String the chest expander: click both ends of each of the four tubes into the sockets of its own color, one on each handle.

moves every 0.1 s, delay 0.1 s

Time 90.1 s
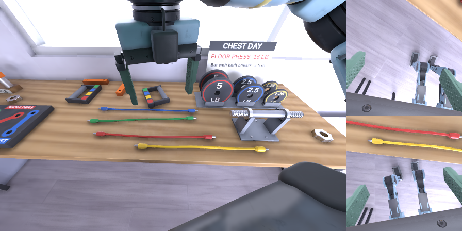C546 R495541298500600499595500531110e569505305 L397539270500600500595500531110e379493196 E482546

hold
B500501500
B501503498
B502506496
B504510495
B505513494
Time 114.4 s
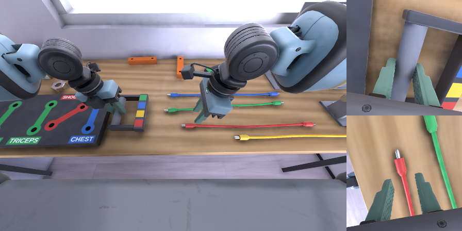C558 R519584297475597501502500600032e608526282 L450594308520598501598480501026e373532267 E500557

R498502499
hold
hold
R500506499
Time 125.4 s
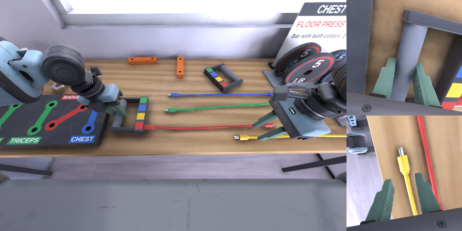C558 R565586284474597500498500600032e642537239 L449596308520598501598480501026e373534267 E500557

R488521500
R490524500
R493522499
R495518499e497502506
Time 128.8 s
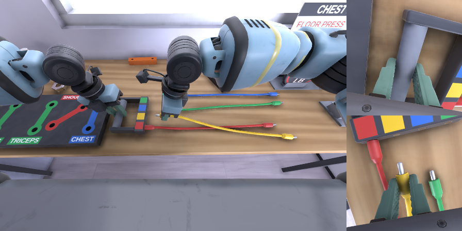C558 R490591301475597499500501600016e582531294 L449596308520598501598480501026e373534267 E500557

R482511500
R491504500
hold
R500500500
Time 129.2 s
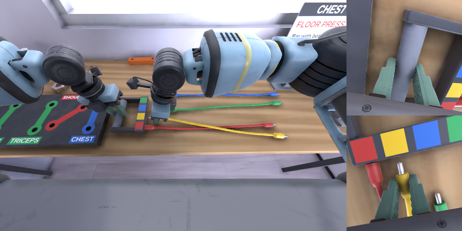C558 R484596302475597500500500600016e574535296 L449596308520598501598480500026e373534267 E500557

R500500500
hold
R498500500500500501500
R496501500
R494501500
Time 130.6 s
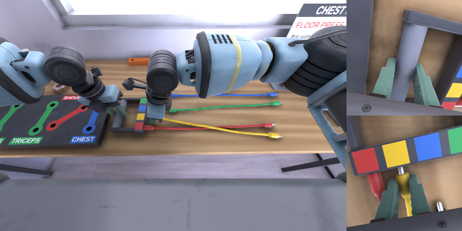C558 R480597302474597500500500600016e570535296 L449597308520598501598480500026e373534267 E500557

R488498499500499503500 L508499499500499497500
R486497498501499504500 L510498499500499496500
R488497498 L510498498
R487496498500499505500 L512498498500499495500
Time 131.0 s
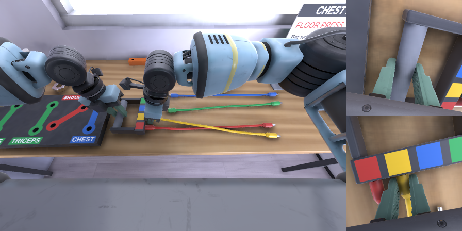C558 R478596302474596500500500600016e569535296 L450597308520598500598480501026e373534267 E500557

hold
hold
R491499499500500504500 L509499500500499497500
R495500499500500503500 L505500500500500498500
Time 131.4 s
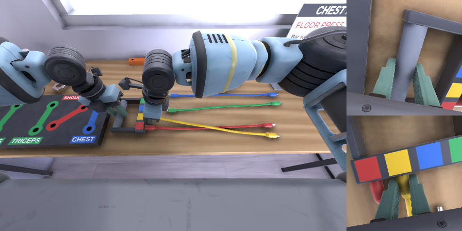C558 R478596302474597500500500600016e568535296 L450596307520598500598480501026e373534267 E500557

R498501500500500502500 L501501501501500499500
R500501500500500500500 L498501501
R502501500 L497500501501499500500
R503501500 L497500501
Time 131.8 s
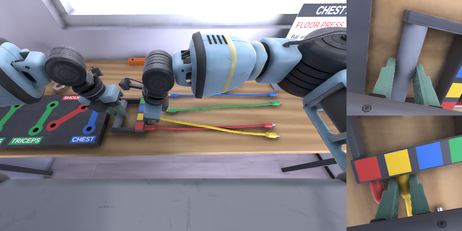C558 R478597302474597500500500600016e568536296 L449597308520598501598480500026e373534267 E500557

R504501500 L497500501500500501500
hold
hold
R502500499500500499516 L498499500500499500500
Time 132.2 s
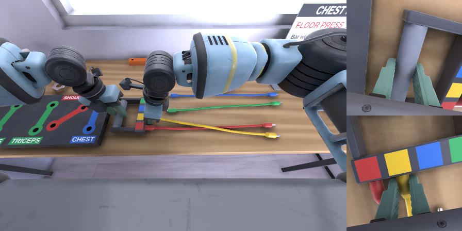C558 R478597302473596500500500600016e569536296 L449597308520598501598480500026e373534267 E500557

R501499499 L500499500
L501499500500500499500
R500498500 L501499500
R502490500
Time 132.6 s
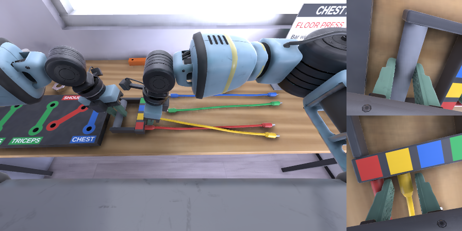C558 R478597302474597500500500600032e569536296 L449597308520598501598480501026e373534267 E500557

R507481501
R519478507500499500500
R530479515e529488495
R538488521499498500500
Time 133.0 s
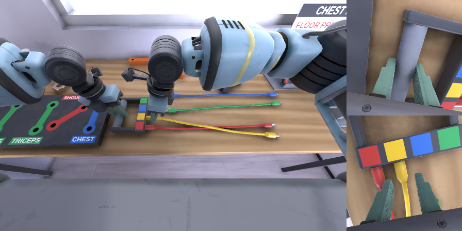C558 R484589304474596500500500600032e573533296 L449597308520598501598480501026e373534267 E500557

R540497522499497499500
R533501519
R523501514500499499500
R511501507
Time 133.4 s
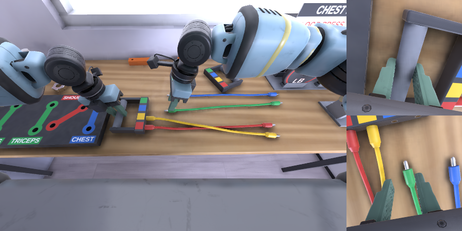C558 R499587312474597499497500600032e586532293 L449596308520598501598480501026e373534267 E500557

R503500502
hold
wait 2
R499507499500498500500
R498515499500497500500
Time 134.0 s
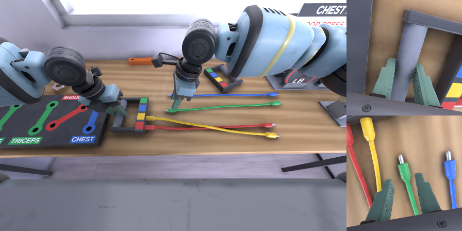C558 R501587313475597499496500600032e588532292 L449596308520598501598480501026e373534267 E500557

R497520499500497500500
R496522499e496508502
R495520499
R495514500
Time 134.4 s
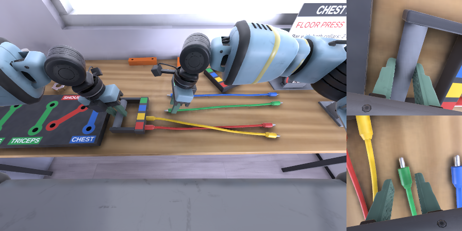C558 R499594313475597498492500600032e587536293 L449596308520598501598480501026e373534267 E500557

R497508500
hold
hold
hold
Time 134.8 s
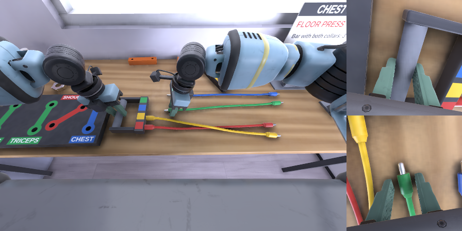C558 R498598313475597498493500600032e585538293 L449596308520598501598480501026e373534267 E500557

R501501500
R501503500
R500504500
R500504500
R500500500
hold
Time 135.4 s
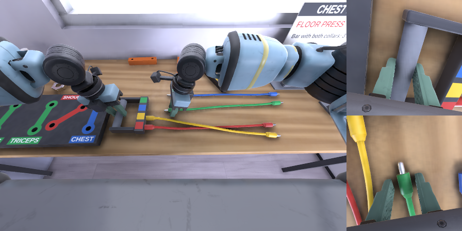C558 R498599313475597498493500600032e585538293 L449596308520598501598480501026e373534267 E500557

hold
hold
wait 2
R499500500501500501468
hold
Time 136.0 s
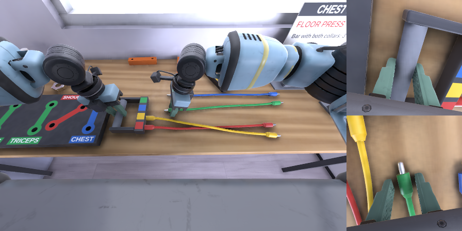C558 R498599313475597498493500600032e585538293 L449596308520598501598480501026e373534267 E500557

R500500500
hold
hold
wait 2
R500490500
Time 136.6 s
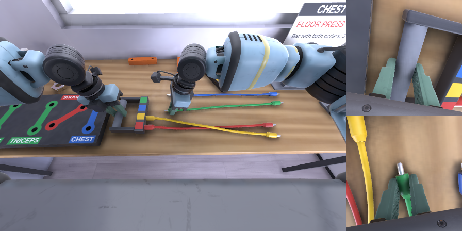C558 R498599313474596499493499600016e586538293 L449596308520598501598480501026e373534267 E500557

R498481501
R490476507500501500500
R480478513500503500500
R472491518500505500500
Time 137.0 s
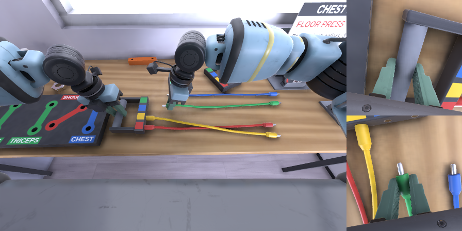C558 R495591315474596499494499600016e584536294 L449596308520598501598480501026e373534267 E500557

R469507518500505501500e467502506
R477515512500503501500
R488516504
R496511500
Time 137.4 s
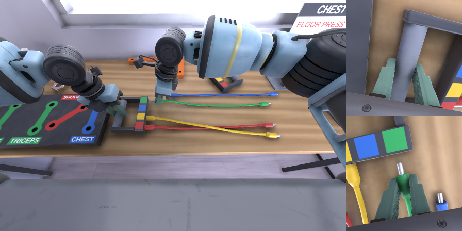C558 R484594321473596500499500600016e572536296 L450596308520598501598480501026e373534267 E500557

hold
hold
hold
R497500500
R494501500500501501500
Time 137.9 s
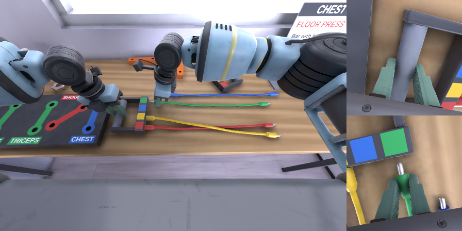C558 R484596321473596500499500600016e571537296 L449596308520598501598480501026e373534267 E500557

R493501500
R493500500
R493499499
R494500499
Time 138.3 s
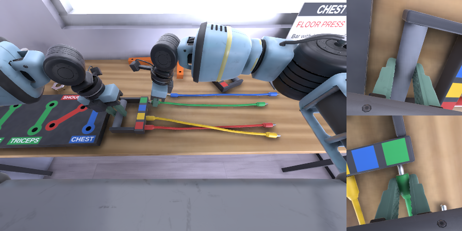C558 R481596321472596500500500600016e568538296 L449596308520598501598480501026e373534267 E500557

R495499499500499501500 L501499500
hold
hold
R492499496500499502500 L505499501501502498500
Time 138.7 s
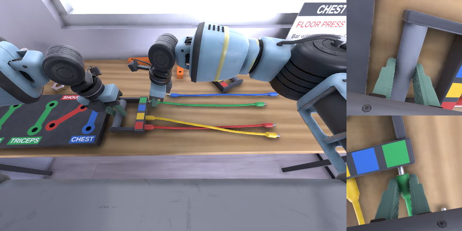C558 R480596321473596500500500600016e567538296 L449596308520598501598480501026e373534267 E500557

R488498494499498503500 L507498502501504497500
R485498492 L509497502502504497500
R482498491499497504500 L511496502502504496500
R481498490 L513496503502505495500
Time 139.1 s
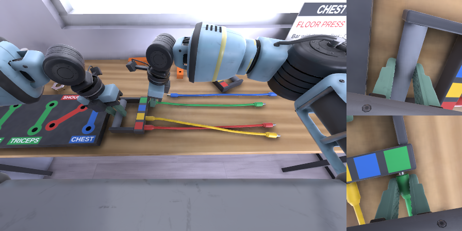C558 R478596321473596500500500600016e566538296 L449596308520598502598480500026e373534267 E500557

R483498490498496505500 L513496503
R483498490 L514496503
L513497503
R488499493499498504500 L510498502502503496500
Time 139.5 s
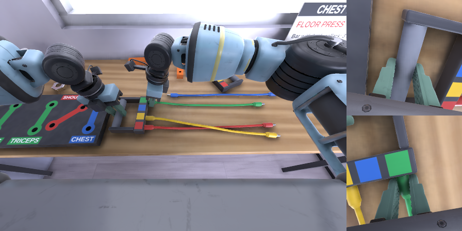C558 R477595321473596500500500600016e565539296 L449595308520598501598480499026e373534267 E500557

R494500496499499502500 L506500501501501497500
R499501499500499501500 L503501501500499498500
R502501502500500500500 L499501500499498499500
R504501503500501500500e502496500 L498501500499498500500
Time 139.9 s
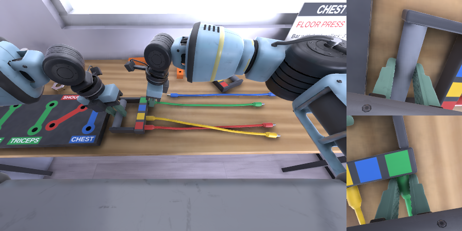C558 R477596321473596500500500600016e565539296 L449596308520598501598480500026e373534267 E500557

R506501503 L496501499499497501500
R506500503501501499500
hold
hold
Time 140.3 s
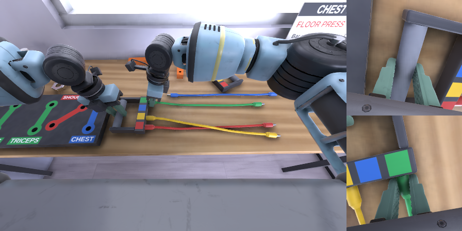C558 R477596321472596500500500600016e565538296 L449596308520598501598480501026e373534267 E500557

hold
R503500501500501499516 L498500500499499500500
R500500500500500500500 L499500500500500500500
L500499500
R500498499 L501499500500500499500
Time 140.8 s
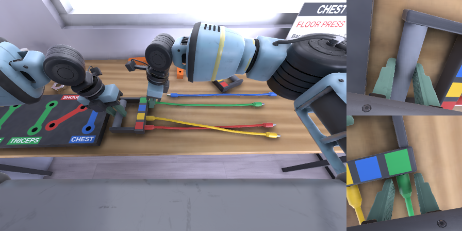C558 R477596321472596500500500600032e565538296 L449596308520598501598480501026e373535267 E500557

R502492499
R505484500 L500499500
R512478504
R521476508
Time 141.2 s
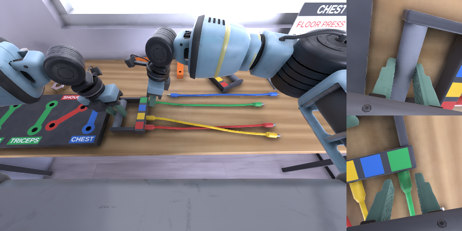C558 R479591321472596500500500600032e566536296 L449596308520598501598480501026e373535267 E500557

R531485514500501499500
R538496519e525497497
R539501520499501499500e525498496
R536501518
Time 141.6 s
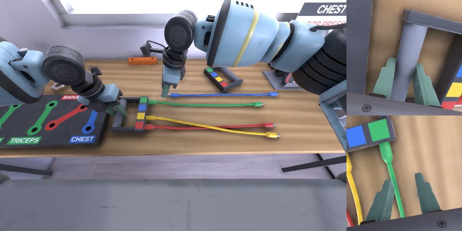C558 R493586328473596501501499600032e575533295 L449596308520598501598480501026e373535267 E500557

R527501514
R518501509500500499500
R508500505
hold
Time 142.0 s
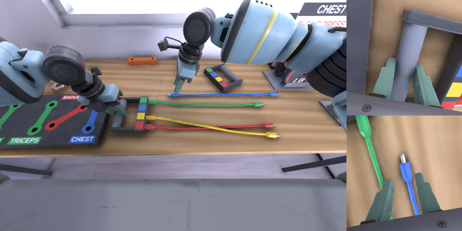C558 R503586333474596500501500600032e583534294 L449596308520598501598480501026e373535267 E500557

R500500500
hold
R500501500
R498508500
R495516500
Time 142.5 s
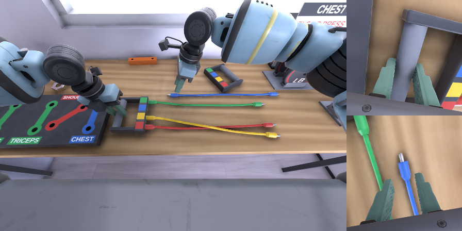C558 R503587334474597500501500600032e583534294 L449596308520598501598480501026e373535267 E500557

R494521500500499500500
R494522500
R494521500500499500500
R495517500501498500500
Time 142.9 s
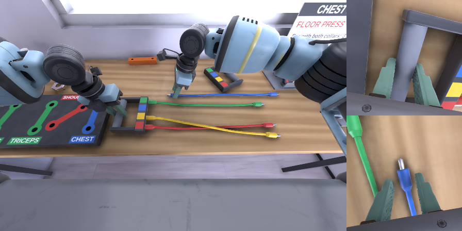C558 R501596334474597500500500600032e581539294 L449596308520598501598480501026e373535267 E500557

R498510500
R500503500500500500500
R500502500
hold
R500502500500500500468
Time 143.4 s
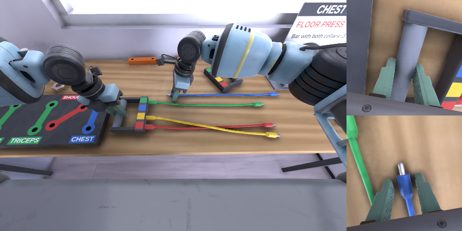C558 R500599334474597500499500600032e580541295 L449596308520598501598480501026e373535267 E500557

R500501500
R500500501
hold
hold
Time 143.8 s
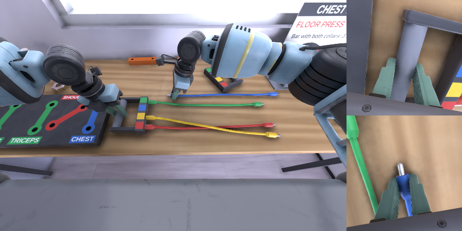C558 R500599334474597500499500600016e580541295 L449596308520598501598480501026e373535267 E500557

hold
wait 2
R500490500e500491500
R499481498
R492477489
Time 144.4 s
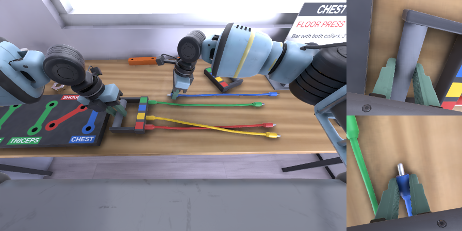C558 R500597333474597500499500600016e580540295 L449596308520598501598480501026e373535267 E500557

R485479478
R478486467500500501500
R474495460e493494501
R474505462e488496502
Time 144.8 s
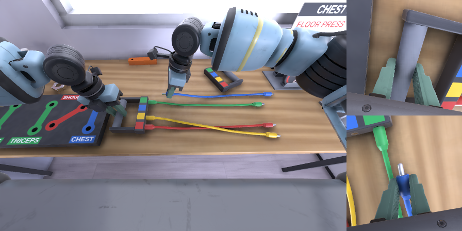C558 R494589325474596500499499600016e579535295 L449596308520598501598480501026e373535267 E500557

R476511470
R483515483
R490516494
R495510499
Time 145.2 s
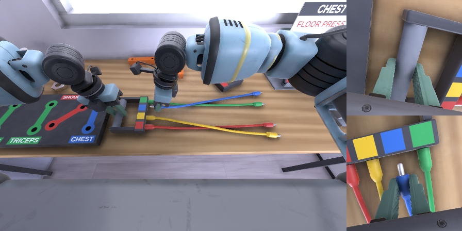C558 R484593312474596500499500600016e574535296 L449596308520598501598480501026e373535267 E500557

hold
hold
hold
R498501500500500501500
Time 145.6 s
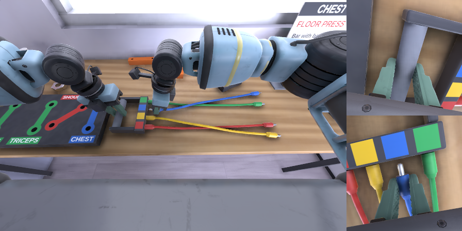C558 R483595312473596500499500600016e572537296 L449596308520598501598480501026e373535267 E500557

R496501500
R494501500500501501500
R493500500
R493500500
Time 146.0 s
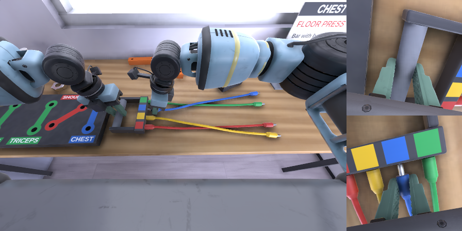C558 R481596312472596500500500600016e571537296 L449596308520598501598480501026e373535267 E500557

R493500500
R495500499500499501500
hold
R497499499
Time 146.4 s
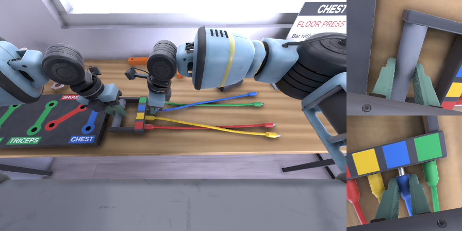C558 R479596312473596500499500600016e569537296 L449596308519598501598481501026e373534267 E500557

hold
L504499500
R493498497500500502500 L506498500501501497500
R489498496500499503500 L508498500501502497500
R485497495500498504500 L510497500501502496500
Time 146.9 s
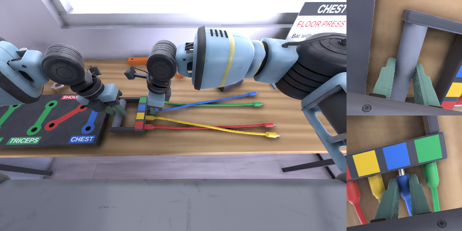C558 R479596312472596500500500600016e569537296 L449596308520598502598480501026e373535267 E500557

R484497495 L511497500501502495500
R483497494499498505500 L513497500
R483497493e495499500 L515497500
R484497494e495499500 L515497501501503495500
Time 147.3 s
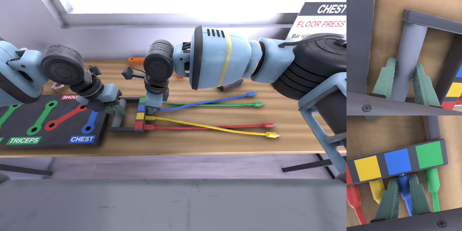C558 R477595311472596500499500600016e568538296 L449595307520598501598480500026e373535267 E500557

hold
R489499496500498504500 L510499500501501496500
R494500498500499503500 L506500500500500497500
R498501500500500501500 L502500500500500498500
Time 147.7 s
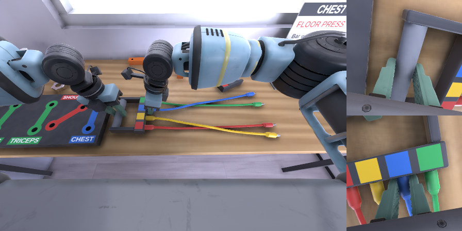C558 R477596312472596500499500600016e567537296 L449596307520598501598480500026e373535267 E500557

R502501501500500500500 L499501501500499499500
R504501502 L498501500500499500500
R505501502500501499500 L497500500
R505501502 L496500500
